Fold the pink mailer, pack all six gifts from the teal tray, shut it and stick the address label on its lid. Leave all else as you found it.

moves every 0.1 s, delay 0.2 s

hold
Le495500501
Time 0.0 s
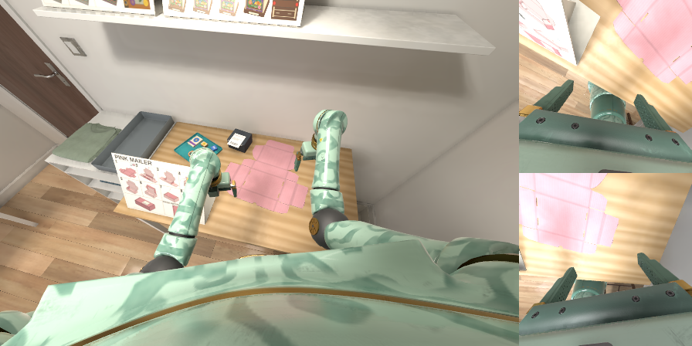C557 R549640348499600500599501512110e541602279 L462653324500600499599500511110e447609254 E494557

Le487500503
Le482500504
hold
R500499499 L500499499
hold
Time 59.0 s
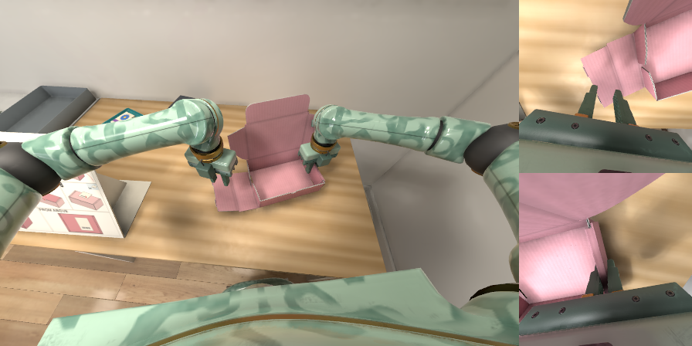C557 R545628337500600500596500529008e604556299 L470609315501600501598500478029e404557290 E494557

L489508497
hold
hold
hold
hold
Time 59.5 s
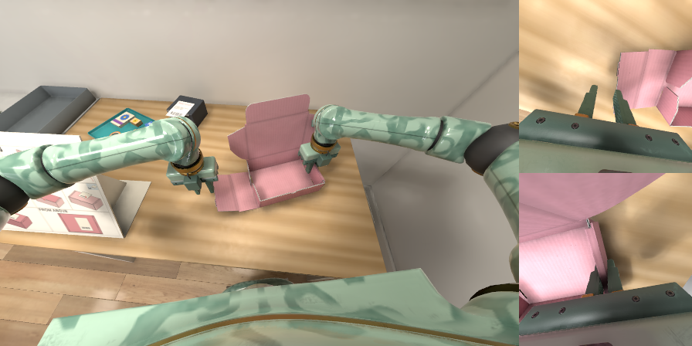C557 R544627337500600500596500529008e604556299 L460615311501600501599499511029e393560282 E494557

L500501502
L500501503
hold
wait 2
R499508499500500500510 L488514497500490500500
R499504499 L477526494500481500500
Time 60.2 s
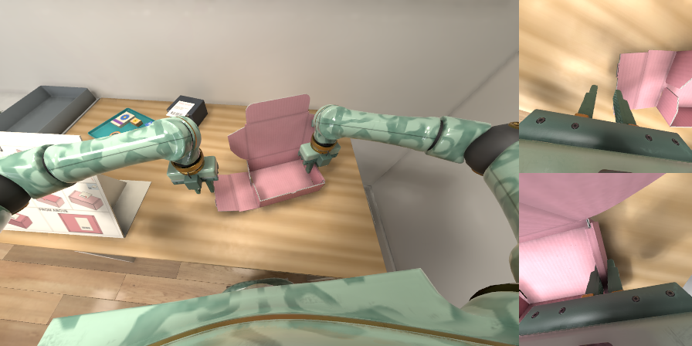C557 R545627337500600500596500529008e604556299 L460616312500600500599500510029e393560282 E494557

R499490499 L480521494499485500500
R500469499500500500497 L492507497
R501459499
R500462500
R499476500
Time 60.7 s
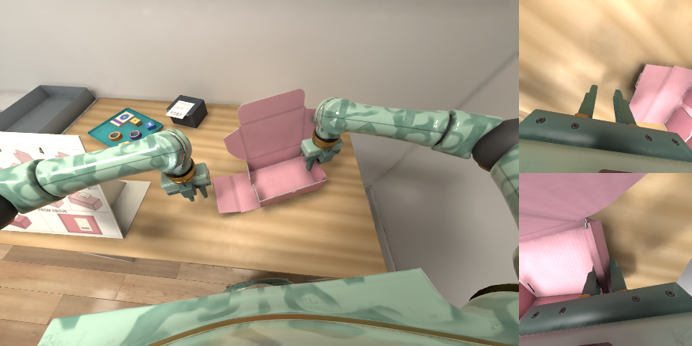C557 R545622336500600500596500529016e605553298 L453623310500600500596500528029e389562276 E494557

hold
hold
R500499500
hold
hold
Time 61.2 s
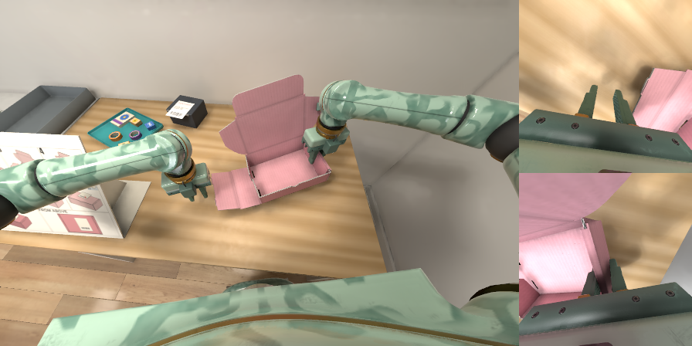C557 R544612336501600500596499529016e606548299 L453623310500600500596500528029e388562276 E494557

hold
hold
hold
R500499498 L500500498
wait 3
R498501499500500500492
R497502499500500501492 L500499499
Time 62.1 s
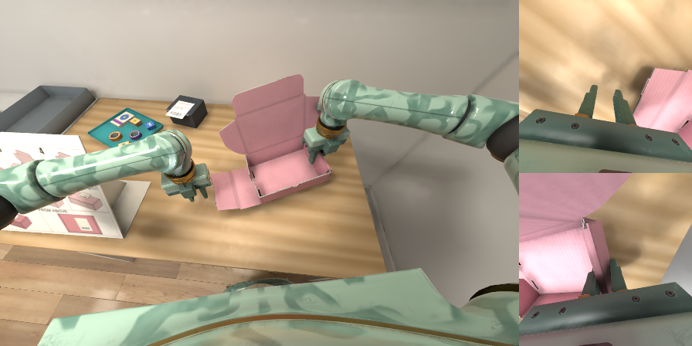C557 R544612336501600500596499529016e606548299 L453623310500600500596500528029e388562276 E494557

R497504499500500501493
R499506499500500500495
R500506499
R500505499
R500506499
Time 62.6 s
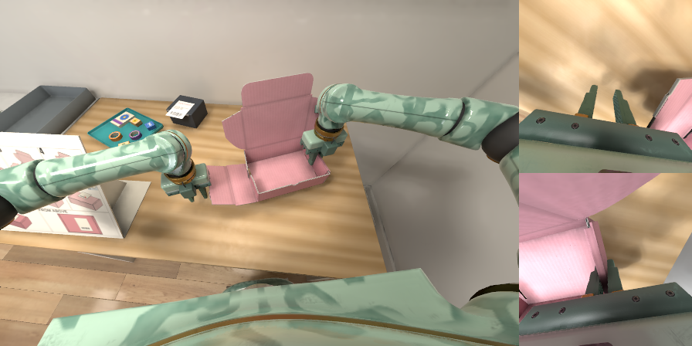C557 R543614335501600500596499529008e606549299 L453623309500600500596500528029e388562276 E494557

R500506500
R500506500
R499506499
R499504499
hold
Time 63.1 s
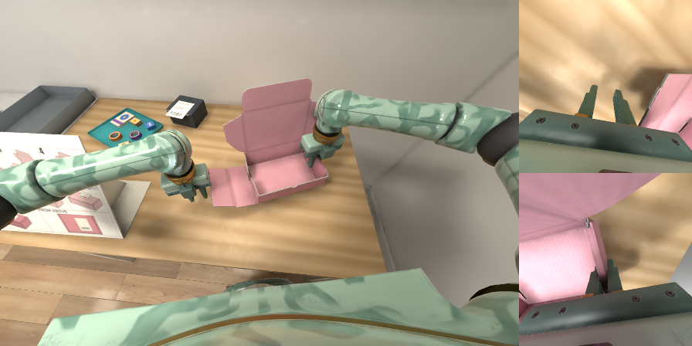C557 R544617336501600500596499529008e605550299 L453623309500600500596500528029e388562276 E494557

R500497500
R500495499
R500495499
hold
R500499500
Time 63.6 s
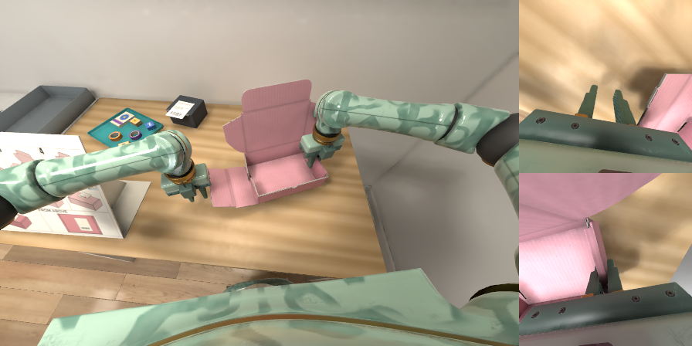C557 R543617335501600500596499529008e605551299 L453623309500600500596500528029e388562276 E494557

hold
R500500500 L499497500501500500512
R500505499 L498481499
R500511499 L499464500500502500500
R500515500 L513460504500515500500
R500516500 L529465508500529501500
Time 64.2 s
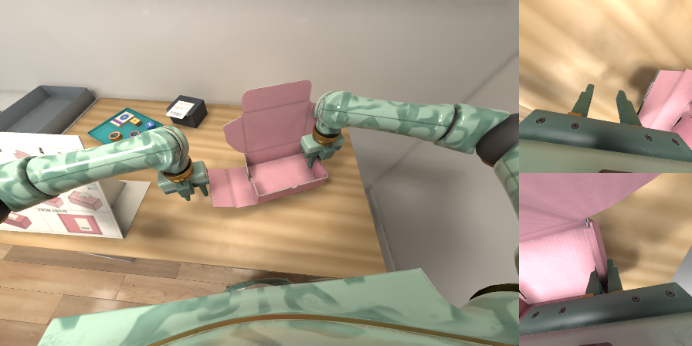C557 R543619335501600500596499529008e605551299 L453618309500600501596499528041e388561276 E494557

R501514500 L541478512500540501500e536497529
R501511499 L545491513499545500500
R500507499 L544500512499547500500
R500506499 L541503512500548500500
R500504500 L538504511501549500500e539518512
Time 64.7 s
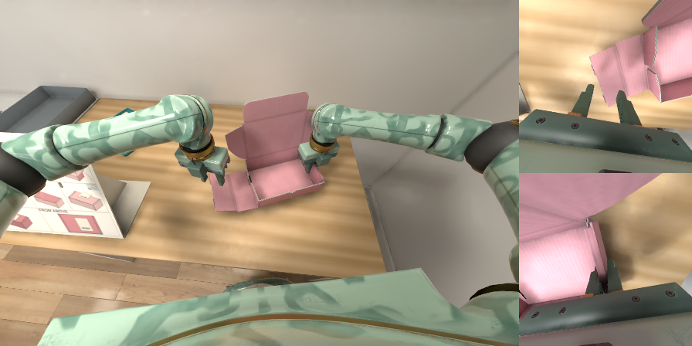C557 R543626336501600500596499529008e604555299 L470606315500600500594500467041e400556288 E494557

R500503500 L536504510501548499500e537519508
L533503509501543499500e534516506
R500500499 L527502508501535500500e529511504
L515502505501521500500
hold
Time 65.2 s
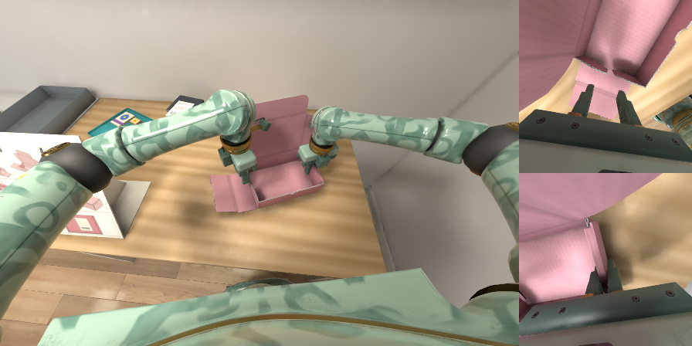C557 R543628336500600500596500529008e604556298 L489607320500600500539500408041e420563294 E494557

L500500499
hold
R500500500500500500509 L501501500
R500502500 L503509500
R500503499 L505517499
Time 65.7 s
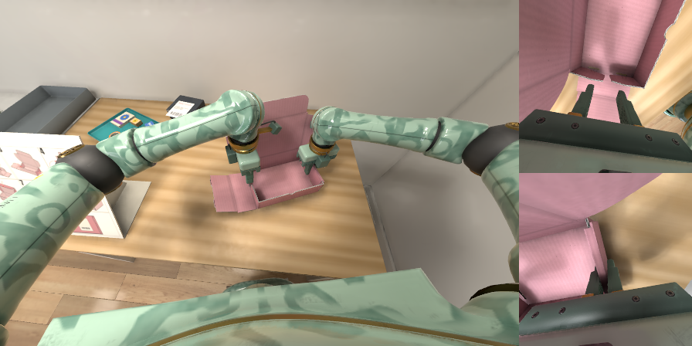C557 R543628336500600500596500529008e604556298 L492608321500600500528500404041e424565295 E494557

R500504499 L504518499
R500505499500500500508 L502516499
L501511500
R500505499 L500508500
L500506500
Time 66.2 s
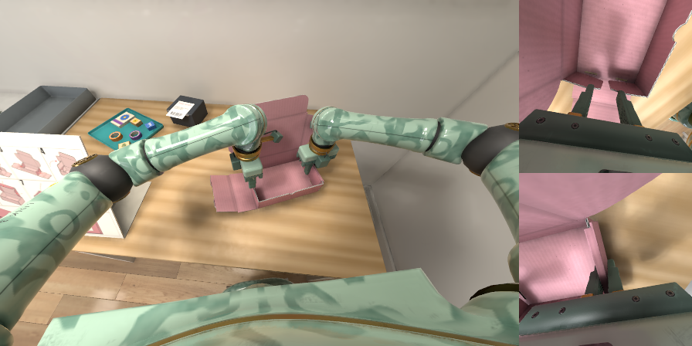C557 R543628336500600500596500529009e604557299 L493616321500600500528500404041e426569293 E494557

L499507500
R500506499
R500508499
R500508499
R500509499
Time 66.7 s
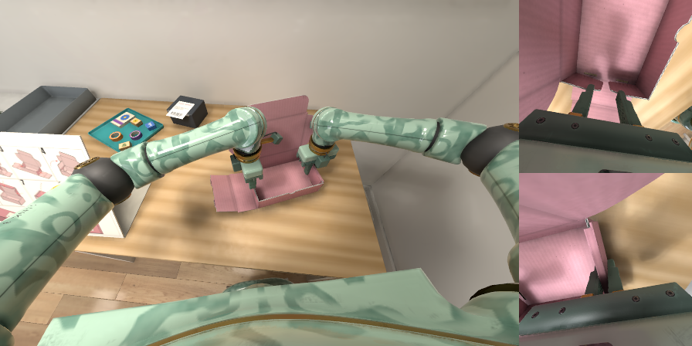C557 R543629336500600500596500529009e604557299 L493617321500600501528501404041e426571293 E494557

hold
hold
R500503499499500500515
R500499499499500500511
hold
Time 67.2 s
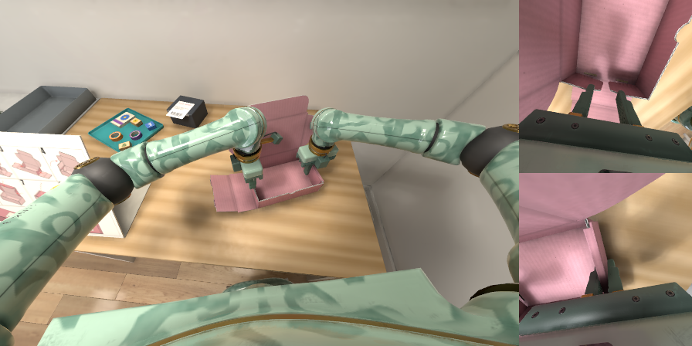C557 R543629336500600501596500529009e604557299 L493617321500600501528501404041e426571293 E494557

hold
R500499500
hold
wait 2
R500484500
R500468500
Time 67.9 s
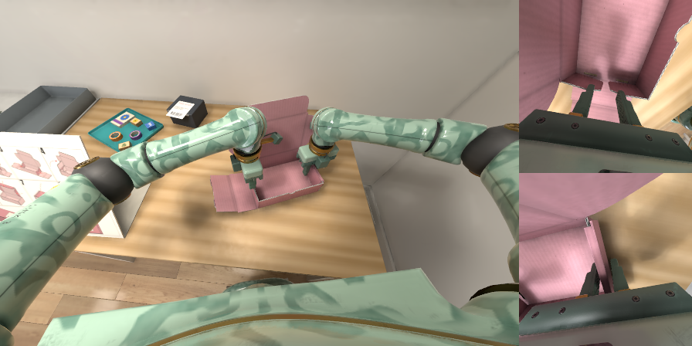C557 R543629336500600500596500529020e604557299 L493617321500600501528501404040e426571293 E494557

R500460501
R500463501
R499476500
R500491500
hold
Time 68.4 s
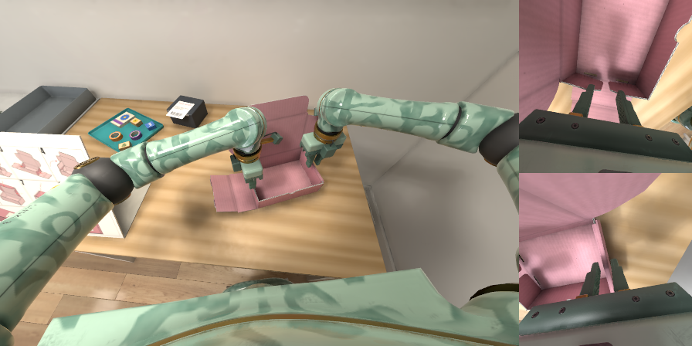C557 R543616336500600500596500529020e606549299 L493617321500600501528501404040e426571293 E494557

hold
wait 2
R499500501
hold
R500500501
hold
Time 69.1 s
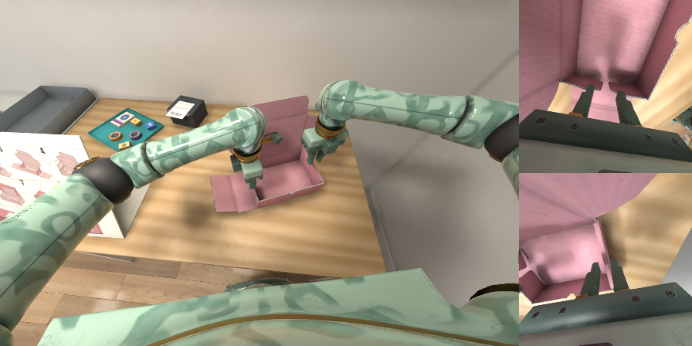C557 R543612336500600500596500529020e606548299 L493617321500600501528501404040e426571293 E494557

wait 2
R498502500500500500480
R496503499
R497505499
R499506500
R500507500
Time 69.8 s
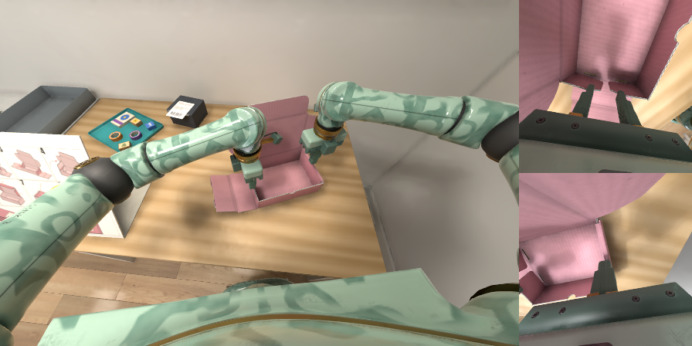C557 R543613336500600500596500529000e605548300 L493617321500600501528501404040e426571293 E494557

R500506500
R500506501
R499507501 L500504500
R500509501 L500494500
R500511501 L498482499499498500500
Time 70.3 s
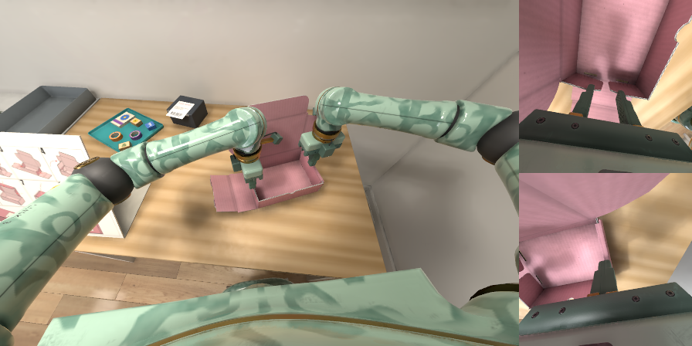C557 R542616336500600500596500529000e605550300 L493617321500600501528501404040e426571293 E494557

R501511501 L492474498499488500500
L484476496499477500500e481480504
R501508501 L476487494499467500500e474485499
R501506501 L471496493499460500500e469487495
L469499492499457500500e467488493
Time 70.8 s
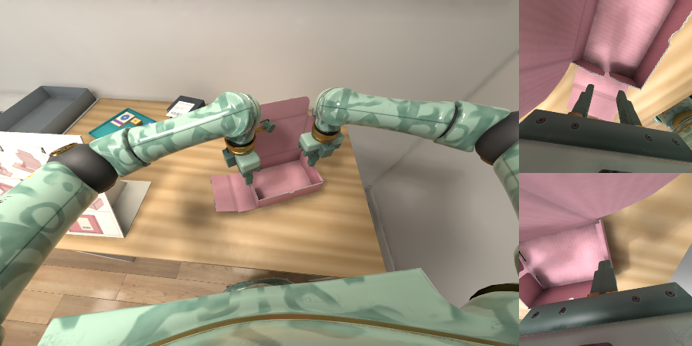C557 R542616336500600500596500530000e605550300 L489607320500600501549500413041e422564295 E494557

L468500491500456500500e467489490
L466505490499456500500e466492487
L464510489499457500500e466496483
L462521488499460500500e466504477
L460530489499463500500e467511472
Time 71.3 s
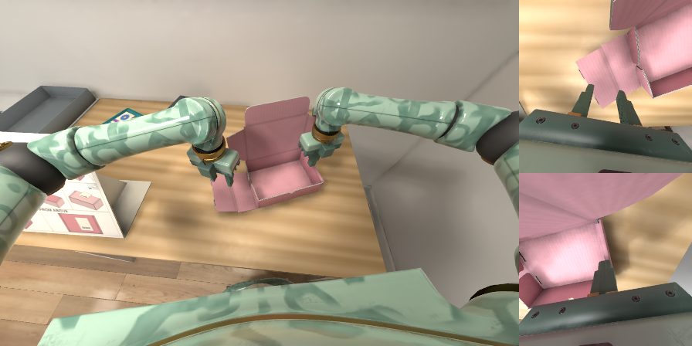C557 R542616336500600500596500530000e605550300 L472608314500600501596500473041e405558291 E494557

L464534490499470501500
L472529492500478501500
L485517495500488500500
L494506498
hold
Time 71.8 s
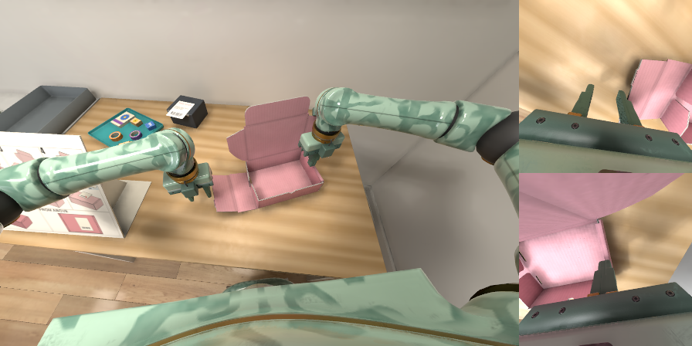C557 R542616335500600500596500529000e605550300 L455621310500600500597500525041e390563278 E494557

hold
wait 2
L501500502
hold
L500501502
hold
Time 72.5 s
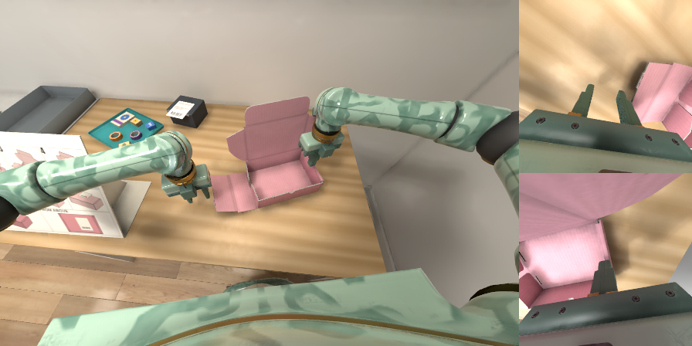C557 R542616336500600500596500529000e605550300 L454623309500600500596500528041e389563277 E494557

hold
hold
L498510499500500500504
L497518498
L502515500501500496500
L510504503503500490500
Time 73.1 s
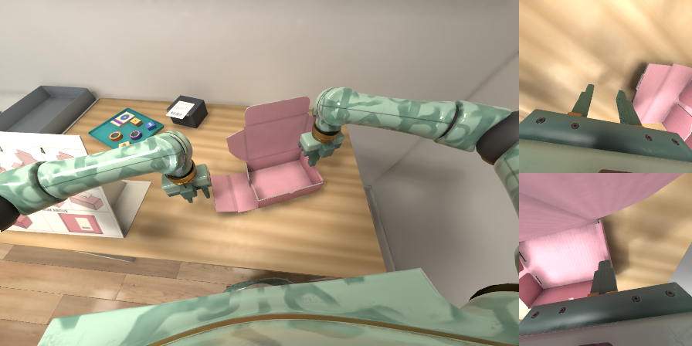C557 R542616336500600500596500529000e605550300 L454623310500600500596500528041e389564276 E494557

L516494505506500481500
L520488506508500474500
L524485508509500470500
L529485509510500468500
L533487511510500468500
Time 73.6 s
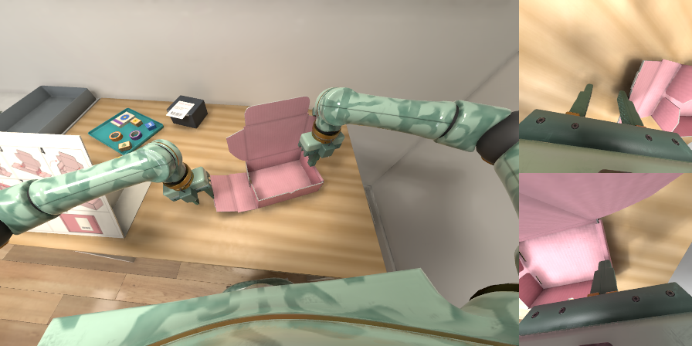C557 R542616336500600500596500529000e605550300 L459626310524597507593475527045e384569268 E494557

L535489511509500469500
L536492512509500472500
L537494512508500476500
L537494512505499484500
L536493511502499492500
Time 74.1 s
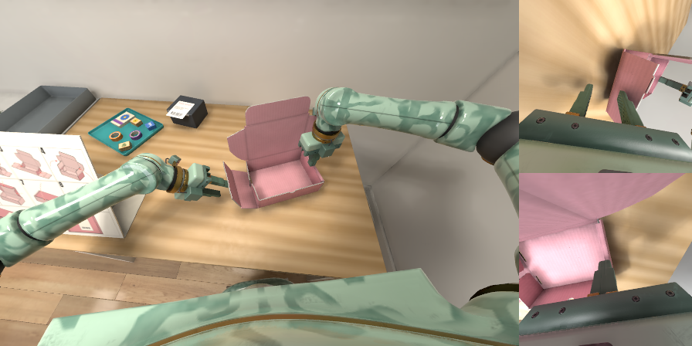C557 R543616336500600500596500529000e605550300 L475619315570568520565427519045e382578256 E494557

L535492511500500500500
L532493510497501507500
L523497506494501517500
L512501503492500525500
L505503502491500530500
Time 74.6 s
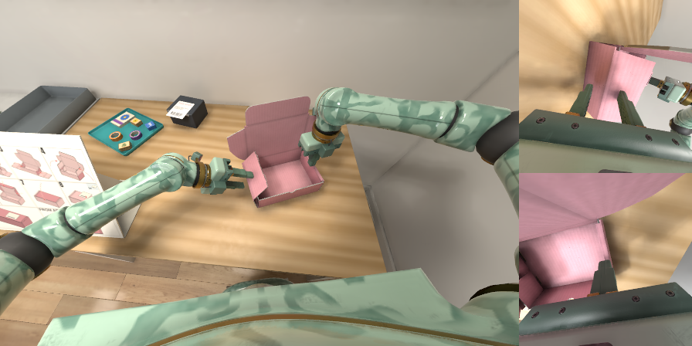C557 R543616336500600500596500529000e605550300 L493615321577559523557419517046e393584264 E494557

L503506502491500531500
L503508502490500531500
L502510501490500532500
L500513501491500530500
L499516500492500525500
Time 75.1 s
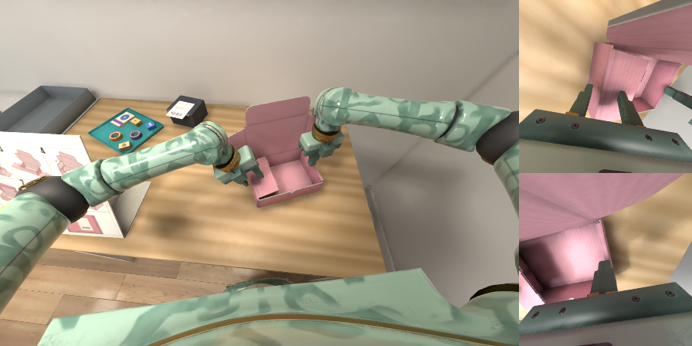C557 R542616336500600500596500529000e605550300 L497617322539591511588460526046e409572286 E494557

L497517500495500517500
L496518499497500511500
R500504500 L496517499
R500502500 L498513499
L499508499
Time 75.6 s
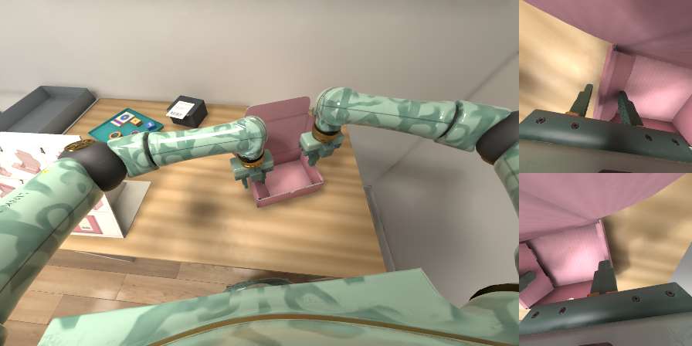C557 R542616336500600500596500529000e605550300 L496624322501600501596498529046e427563296 E494557

hold
hold
hold
R503502501 L499500500499501500462
R507502502
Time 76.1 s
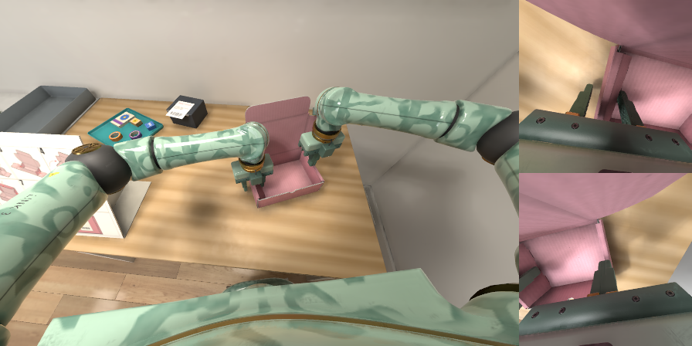C557 R542616336500600500596500529000e605550300 L496627321500600501596500529046e427565296 E494557

L499501500500500501500
R503503500 L500503499
R501504500 L501505499499500501497
R501505500 L501507499
L501508499
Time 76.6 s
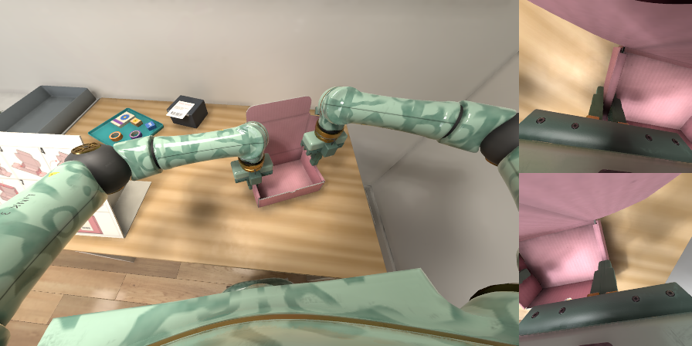C557 R544616336500600500596500529000e606550299 L495627322500600500596500528009e427565296 E494557

L501510499
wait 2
R501497499 L501505499
R501490499500501500500 L501501501500501500500
R500489500500506500500 L499500509500505499500
R500494501500511500500 L497500518500510499500e504504498
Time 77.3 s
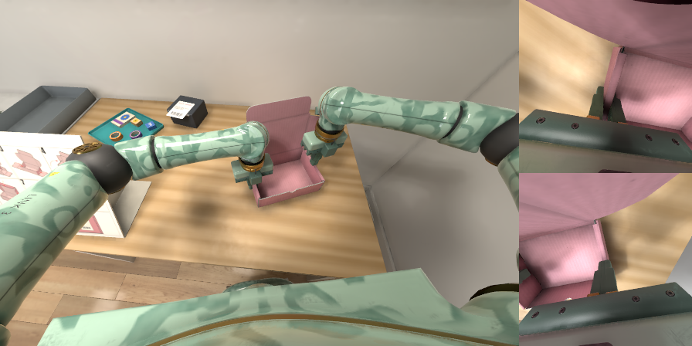C557 R544616336500600500596500529000e606550299 L495627322499600500596501528008e428564296 E494557

R499499500500513500500 L495500522500513500500
R499500500500513500500 L495500523500513500500
R498500499500513500500 L495500523500513500500
R497500499500513500500 L494500524500513500500
R495500499500513500500 L494500524500513500500
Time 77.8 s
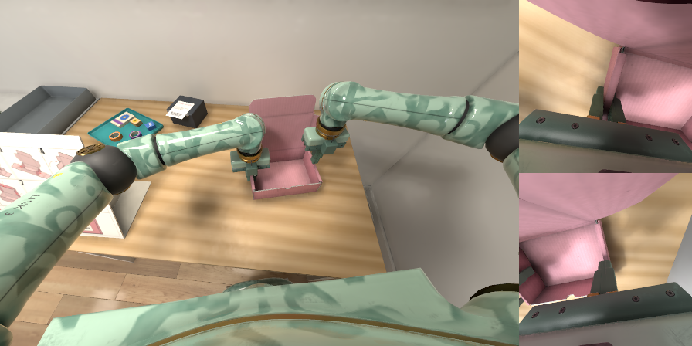C557 R544613336500600500599500515000e606548299 L494627329500600500599500513008e430565295 E494557

R494500500500513500500 L495500523500513500500
R492500500500514500500 L495500523501513500500
R491500500500514500500 L494500523501513500500
R491500500500513500500 L494500524501513500500
R491500499500512500500 L495500522501512500500
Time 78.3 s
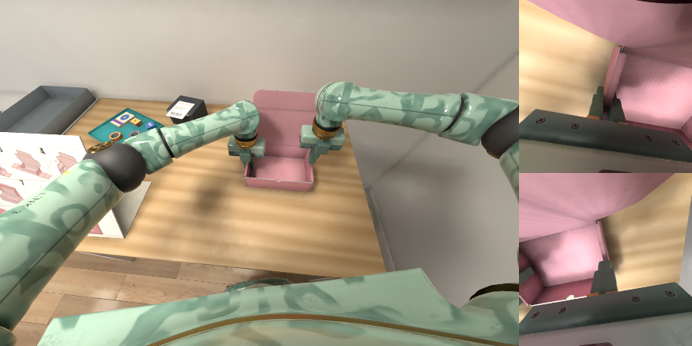C557 R541613336500600500599500488000e604547301 L491627342500600500599500487008e435565296 E494557

R494505499500507501500 L497500514500508500500
R497510500 L499502505
R500511500500500500500 L500504500
R500508500 L500506499
R500506500 L500506499
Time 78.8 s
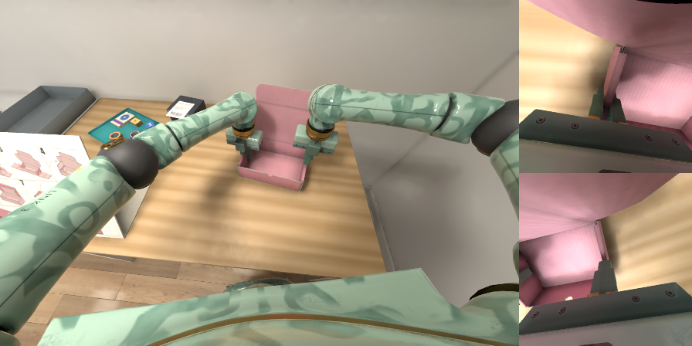C557 R538615336500600500596500472000e601548302 L489627351500600500595500470008e441563297 E494557

hold
hold
R501506500 L500506499500500500511
L500505499
L500499500
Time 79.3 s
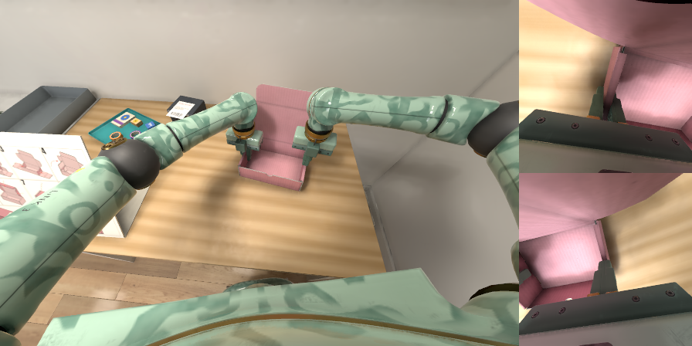C557 R538616337500600500596500472000e601548303 L489628352500600500595500470008e441563298 E494557

L501482500
L500468500
L500461501
L500464501
L501477500
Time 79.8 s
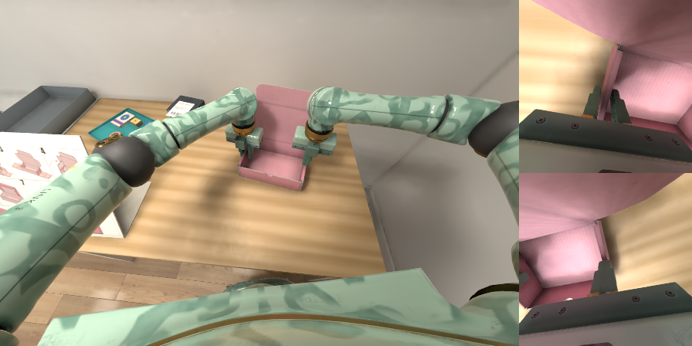C557 R538616336500600500596500472000e601548303 L489622351500600501595500470019e439561298 E494557

hold
hold
hold
L502501500500500500480
L504503499
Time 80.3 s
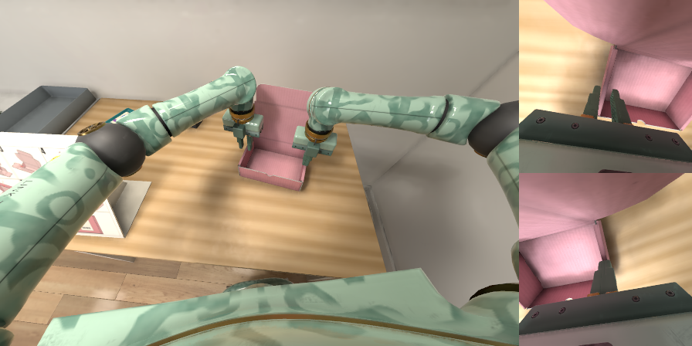C557 R538616336500600500596500472000e601548303 L489612351500600500595500470019e437556300 E494557

L503505499
L501506500
L500507501
L500507501
R501508500 L501507500
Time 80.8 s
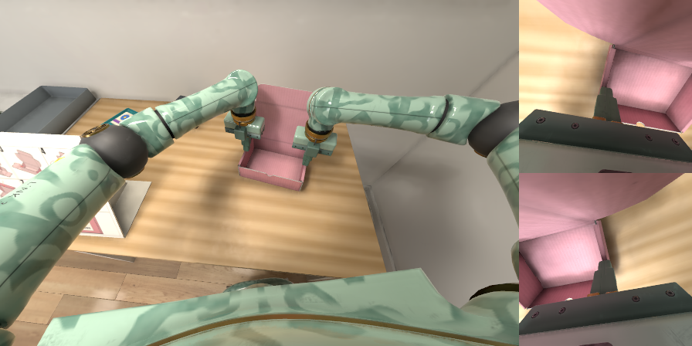C557 R538616336500600500596500472000e601548303 L490614351500600500595500470000e438557299 E494557

R501510500 L501508500
L501511500
L500513500
L500514500
R501508500 L500512500
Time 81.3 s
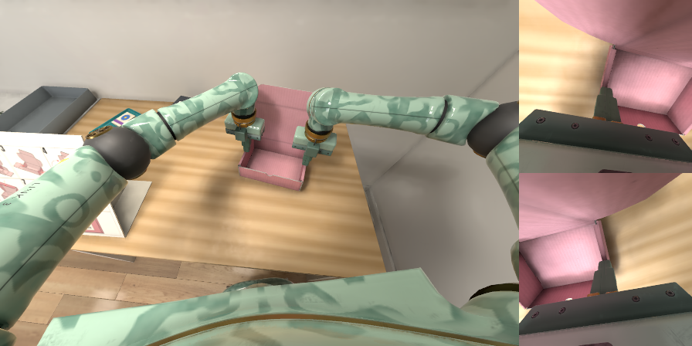C556 R538616337500600501596500472000e601549303 L490615352500600501595500470000e439558300 E494557

R501495499 L500499500
R503481496 L497484498
R510469484 L483471491
R518466468 L468466483
R520473464 L464473481
R517482470 L469481485
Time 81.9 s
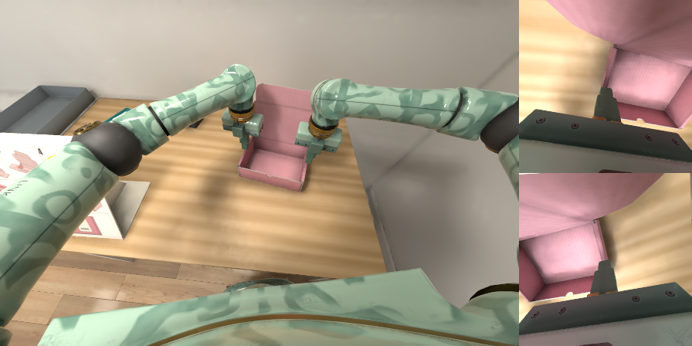C557 R539611334500600500596500472000e604544300 L489611350500600500595500470000e433555298 E494557

R511491483 L482490491
L493496496
hold
hold
hold
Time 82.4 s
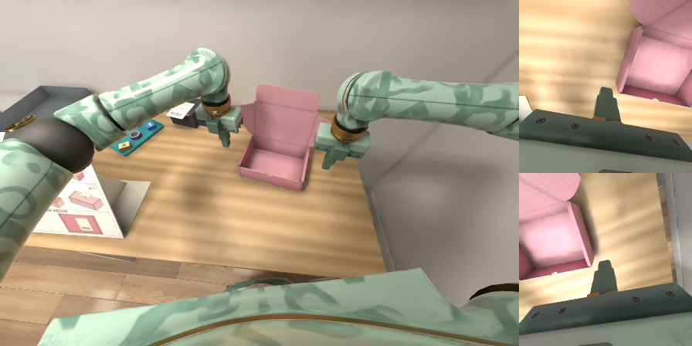C557 R547601322500600501596500472000e614539294 L475600344500600501595500470000e418551297 E494557

hold
R500500499
R500500498 L499500499
hold
hold
L500499499
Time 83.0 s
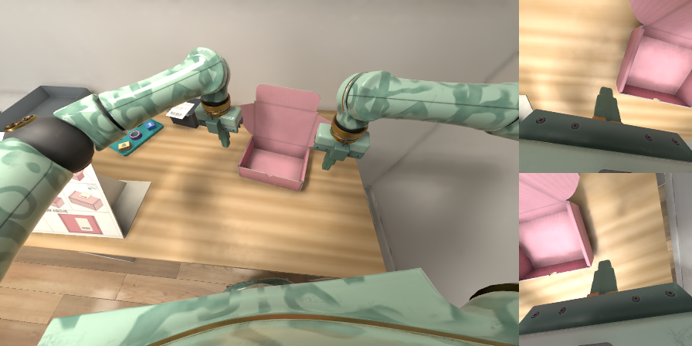C557 R547601321500600500596500472000e614539294 L475600343500600500595500470000e418551297 E494557

hold
L510504504
L526512513
L537522517
R501500500 L537530517500500500500
L526529512
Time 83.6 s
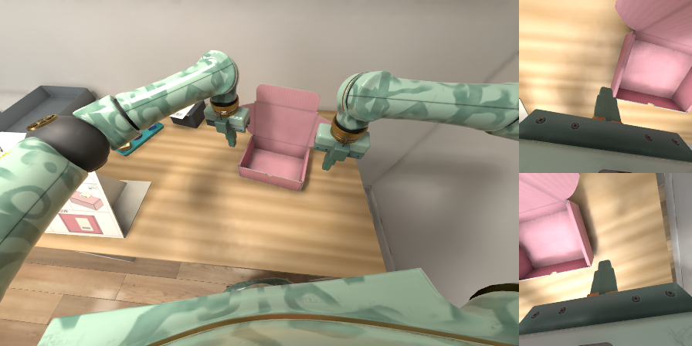C557 R547601321500600500596500472000e614539294 L481604347500600500595500470000e424552299 E494557

L512519506
L503511501
L500508500
L500508499
L500507499
